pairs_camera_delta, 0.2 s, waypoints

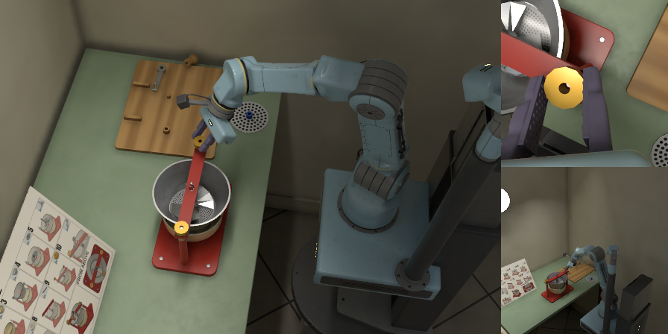R -124 -73 1554, -55 65 53, -45 -76 47, 30. Base. Camera 1473, 4 -55 -84

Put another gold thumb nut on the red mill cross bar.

position x=+0 y=+3 z=+5 grip=-30
